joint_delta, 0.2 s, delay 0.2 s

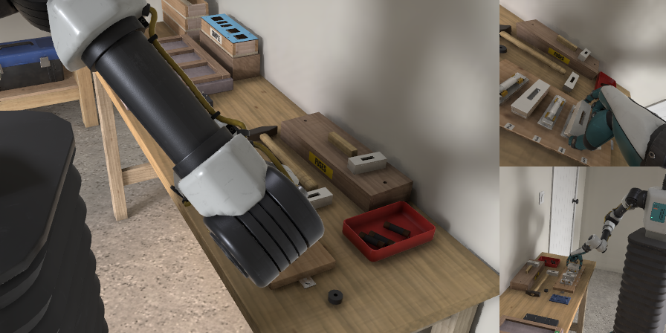R joints -42 38 117 -14 -70 105, 223 -453 865, 12 0 -99, 32 -95 4, 48, tips 15 5 124, 15 90 126, 6 45 63, -10 43 56, -22 42 51. Torso joints 462. Base. Camera -588 -323 1504, 83 -9 -55, -10 -99 1

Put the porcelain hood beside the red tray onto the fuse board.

R518486482500505482485t501517499i501486500m500500500r500500500l500500500 B500500500
